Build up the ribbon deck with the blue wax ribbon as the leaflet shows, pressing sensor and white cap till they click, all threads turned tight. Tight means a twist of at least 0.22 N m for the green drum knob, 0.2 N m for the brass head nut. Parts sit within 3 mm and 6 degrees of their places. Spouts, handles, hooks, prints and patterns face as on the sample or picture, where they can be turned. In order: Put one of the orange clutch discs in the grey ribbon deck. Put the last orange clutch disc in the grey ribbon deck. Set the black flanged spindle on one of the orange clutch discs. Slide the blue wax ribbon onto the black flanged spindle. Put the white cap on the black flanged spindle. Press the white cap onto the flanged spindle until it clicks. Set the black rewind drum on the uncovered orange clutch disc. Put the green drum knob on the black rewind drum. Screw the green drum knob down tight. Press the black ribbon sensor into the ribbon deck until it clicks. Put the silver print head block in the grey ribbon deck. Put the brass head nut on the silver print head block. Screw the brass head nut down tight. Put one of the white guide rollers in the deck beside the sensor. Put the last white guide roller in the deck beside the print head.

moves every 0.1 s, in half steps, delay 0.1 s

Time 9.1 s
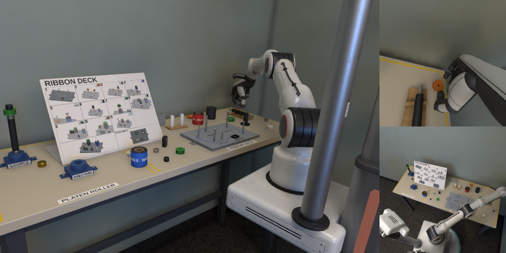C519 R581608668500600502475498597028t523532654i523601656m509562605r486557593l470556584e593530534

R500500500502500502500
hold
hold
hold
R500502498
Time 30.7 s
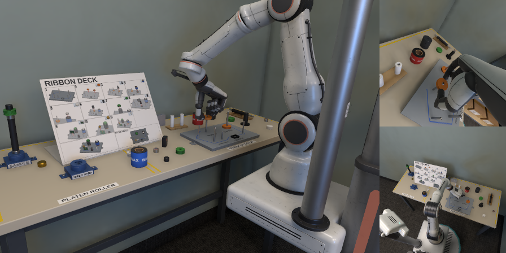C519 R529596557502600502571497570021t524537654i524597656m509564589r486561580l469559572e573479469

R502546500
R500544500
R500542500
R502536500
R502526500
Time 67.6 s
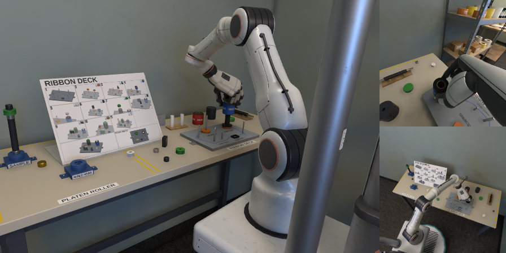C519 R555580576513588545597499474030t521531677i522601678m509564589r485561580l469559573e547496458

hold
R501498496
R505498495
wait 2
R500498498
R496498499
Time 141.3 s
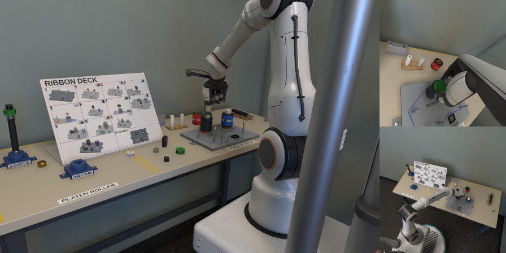C519 R529587558500600508509492599022t521537676i523596678m509563591r486560581l469559573e559479430

R500498498500536498500r500502498l500500499
R500498500500536498500m500500499
R500496500502536500500
R500496498502536500500
R498496500500538498500
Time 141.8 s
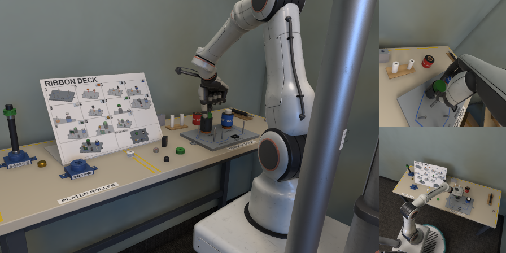C519 R529587558503600509542491590022t521536676i523596678m509564589r486561579l469559572e554481434

R498496500498538498500
R500498500500536500500
R500498500500536500500
R500496500500536500500
R500496500500536498500
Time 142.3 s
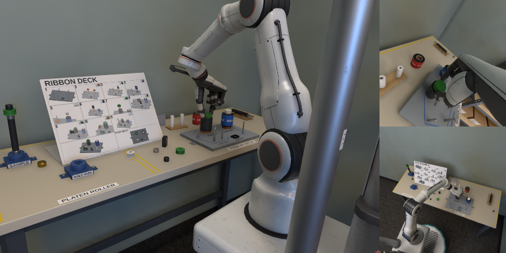C519 R529587558506600507573491568022t521536676i523596678m509564589r486561579l469559572e548485441

R500498500498536498500t506539487
R500498500498536500500
R500496500500536500500
R500496500500536500500
R500498500498536500500
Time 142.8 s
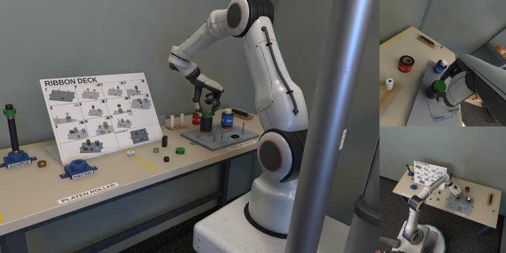C519 R529587558508600504590491542022t521536676i523596678m509564589r486561579l469559572e542491450

R500498500498536500500
R500496500498536500500
R500496500500536500500
R502498500500536500500
R502498500498536500500
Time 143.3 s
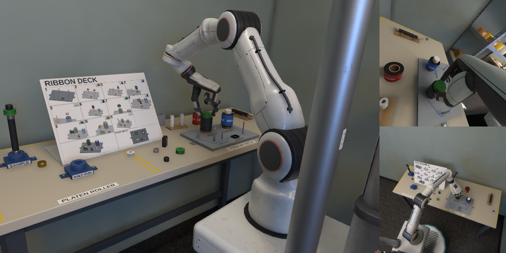C519 R529587558509600502599491508022t521536676i523596678m509564589r486561579l469559572e537500460

R502496502498536500500
R502498502498536500500
R502498500498536502500
R502498500498538502500
R502498500498536500500
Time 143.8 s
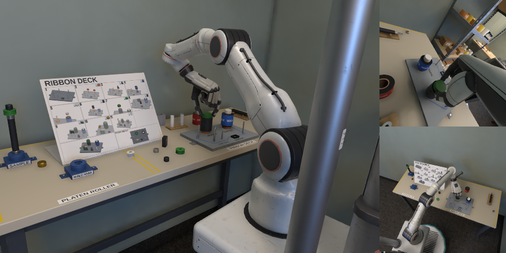C519 R529587558509600498596491474022t521536676i523596678m509564589r486561579l469559572e535513470

R502498500498534500500t507539487
R502498500500524502500
hold
hold
Rt506534489i504468489
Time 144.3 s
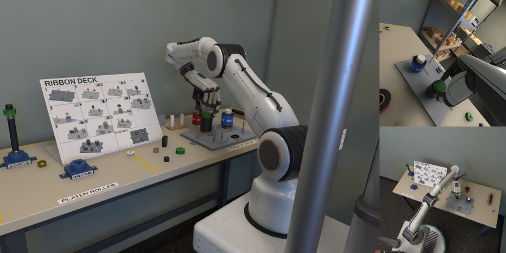C519 R528587558508600497590491457022t522537676i523596678m509564589r486561579l469559572e534521475

R502496500t502514497i501486497
Rt499500500i500501500
Rt499499500
R502496498t500499500i501501500
Rt500498500i500501500
Rt500496500i500504500m500500501r500500501l500500501
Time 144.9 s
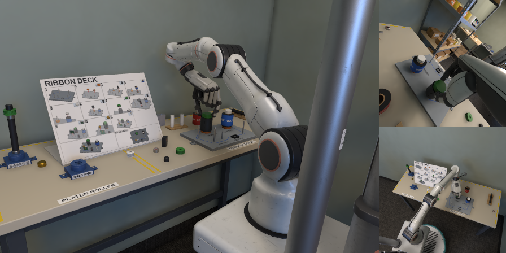C519 R529587558508600496590491457026t521534677i522599678m509564589r486561579l469559572e534521475

R502498498500498500500t500490500i499510500m500499507r500500504l500499502
R502500498500484500500t500492500i499508500m500499508r500497508l501497507
R501500496500470500500t500495500i499504500m500500508r500498505l501498504
R499498496500464500500m500500508r500497508l501498507
R500496498500464500500t500501500m500499507r500498506l501499506
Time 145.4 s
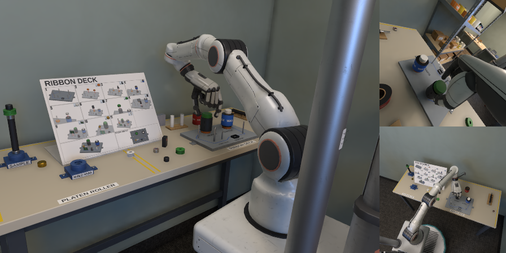C519 R529587558509600497595491471039t521525677i521607678m509563598r486559586l469557578e535513470

R500496498500464500500m500499506r500498506l501499506
R499496496502464500500r500500503
R499498496502462500500r500500502
R502496498502462500500
R502496498502464500500
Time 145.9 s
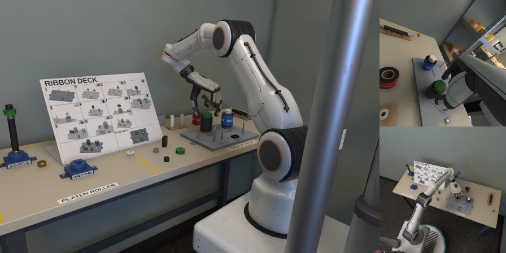C519 R529587558509600500599491506037t521526677i521607678m509562605r486557593l470555584e537501460

R501496496502464500500
R501498496500464500500
R502496498500464500500
R502496498502464500500
R502496498502464500500
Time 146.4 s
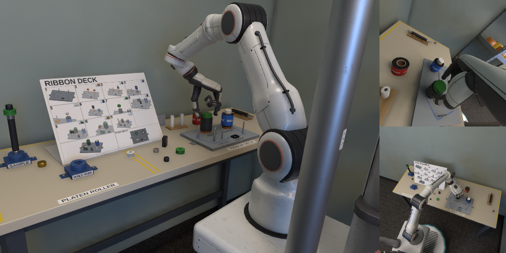C519 R529587558509600503591491539037t521526677i521607678m509562605r486557594l470555584e542492450

R502498498500464500500
R502498498500464500500
R502496498502464502500
R502496498502464502500
R502498498502464500500
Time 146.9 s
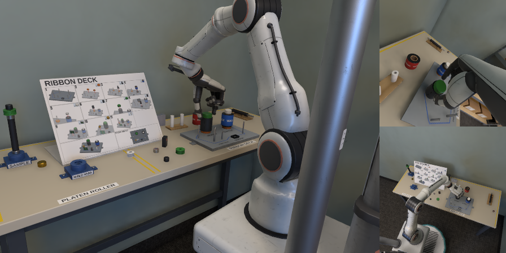C519 R529587558507600506572491568037t521526677i521607678m509562605r486557594l470555584e548485441

R504498498500464500500
R504496498500464502500
R504496498502464502500
R504496498502464500500
R502498498500464500500
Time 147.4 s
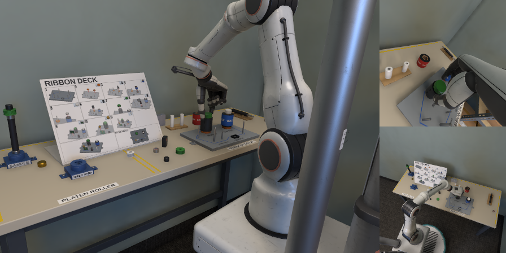C519 R529587558504600508544491589037t521526677i521607678m509562605r486557594l470555584e554481434

R504498499500464502500
R504498499500464502500
R504496499500464502500
R502498498500464500500
R502498498500466500500
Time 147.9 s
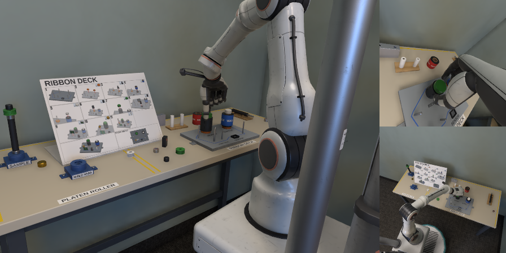C519 R529587558501600508511492599037t521526677i521607678m509562605r486557594l470555584e559479430

R502498500500470502500
R502496502502480502500
R502498500502492502500
R502498498500498502500
hold
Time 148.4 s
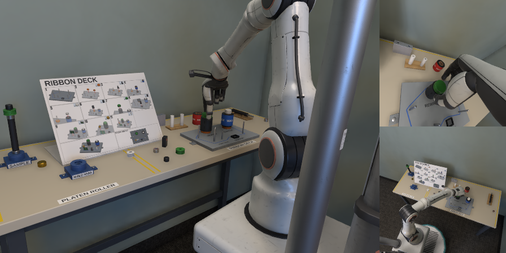C519 R529587558500600509492491599037t521526677i521607678m509562605r486557594l470555584e560479430

hold
Rt500502500i500498500
Rt500506500i500495500
Ri500495500
Rt500505500i500494500
Rt500505500i500494500
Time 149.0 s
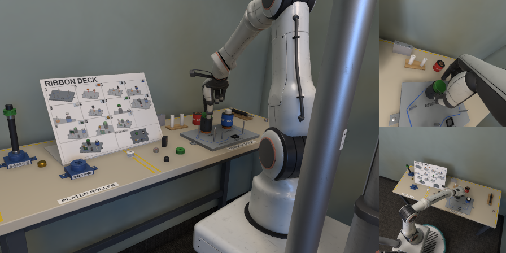C519 R529587558499600509492491599030t521531677i521603678m509562605r486557594l470555584e560479430

Ri500494500
Rt500504500i500494500
Rt500501500i500498500
Rt501506499i501493499m500500499r500500499l500500499
Rt501512497i501488497m500500495r500500496l501500496
Rt501516496i501485496
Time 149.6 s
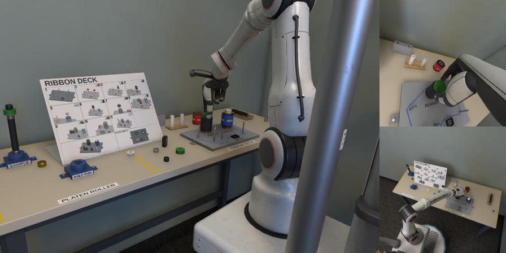C519 R529587558499600509492491599023t521535677i522597678m509562603r486557592l470555583e560479430

Rm500500495r500500496l501501496
Rt501516496i502484496m500500496r500500496l501501496
Rt501516497m500500496r500500496
Rm500500496r500501496l500501497
Rt501517497i502483496m500500496r499501496l500501497
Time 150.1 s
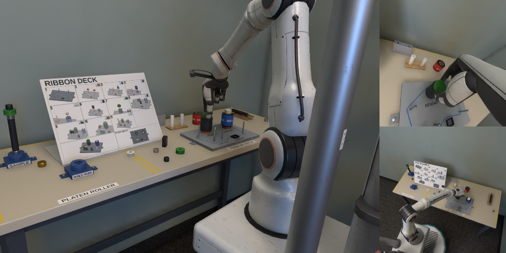C519 R529587558499600509492491599022t521536676i521597678m509562596r486557586l470557577e560479430

R500498498500510500500t503528492i504472492m500500496r499501496l500501497
R500500498500524500500t504539487i506461486m500501496r499501497l500501497
R500498498500532500500t504540487m500501497r500502497l500501498
R500498498500536500500t505540487i506461486m500501497l500501498
R502498500500538500500m500501498r500502498
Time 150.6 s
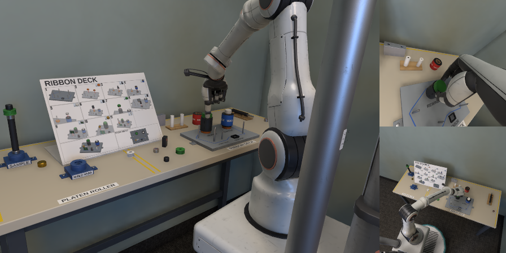C519 R529587558501600509513492599021t518537676i522596678m509563590r486559581l469559573e558479431

R502498498500538498500t508540487r499502498l500501499
R500498498500538498500
R500498498500538500500
R500498498500538500500t511540486
R500498498500538498500
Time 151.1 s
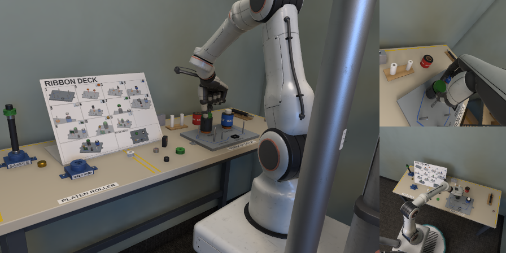C519 R529587558503600508547491588022t516537676i523595678m509564589r485561579l469560572e553481435

R500498498500532498500
R500498498500522500500
R502498498498514500500t513540487
R502498498500494500500
Rt515540486
